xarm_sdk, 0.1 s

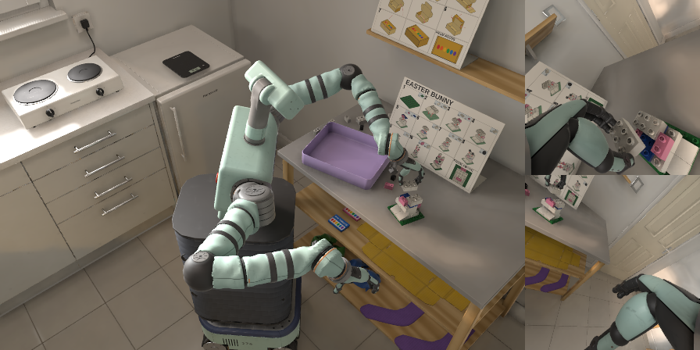R 378 -420 212, 0 0 -100, 99 17 0, 81, tips 13 -10 103, 18 89 104, 3 90 105. L 601 77 132, 1 -2 -100, -98 -20 0, 43, tips 13 -11 105, 18 -67 106, 3 -67 105. Base. Camera 245 -1100 1298, -10 71 -70, 99 9 -5
right.set_servo_cartesian([378.4, -420.3, 211.9, -179.9, 0.0, 99.9])
right.set_gripper_position(850)
right.move_thumb(12.7, -10.5, 103.3)
right.move_index(17.8, 89.1, 104.2)
right.move_middle(3.4, 89.7, 105.2)
left.set_servo_cartesian([601.2, 77.4, 132.0, -179.8, -1.0, -78.7])
left.set_gripper_position(454)
left.move_thumb(13.1, -11.1, 104.5)
left.move_index(17.9, -66.7, 105.7)
left.move_middle(3.1, -66.9, 105.1)
base.move(0.0, 0.0, 0.0)

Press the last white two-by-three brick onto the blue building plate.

right.set_servo_cartesian([378.4, -420.5, 211.8, -179.9, -0.1, 99.9])
right.move_thumb(12.6, -10.3, 103.3)
right.move_index(17.8, 89.0, 104.3)
right.move_middle(3.4, 89.6, 105.3)
left.set_servo_cartesian([602.9, 75.7, 125.5, -179.6, -0.3, -66.2])
left.set_gripper_position(300)
left.move_thumb(13.0, -21.9, 103.4)
left.move_index(17.7, -59.3, 105.0)
left.move_middle(3.2, -62.7, 104.2)
